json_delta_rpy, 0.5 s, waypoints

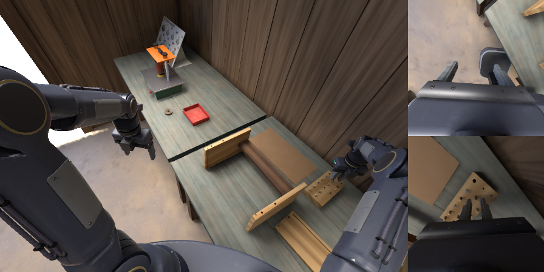R 578 -473 72, 0 0 -100, 0 -100 0, 20. L 392 321 281, 0 2 -100, 0 -100 -2, 86. Base. Head 12 49. Camera 49 15 841, 64 14 -76, 21 -98 0

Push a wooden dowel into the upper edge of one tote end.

{"right": {"position": {"x": 1.0, "y": 0.0, "z": -27.0}, "rotation": {"roll": 0.1, "pitch": 0.0, "yaw": 0.0}}, "left": {"position": {"x": -0.7, "y": -0.9, "z": -0.3}, "rotation": {"roll": -0.4, "pitch": 0.4, "yaw": -0.1}}}
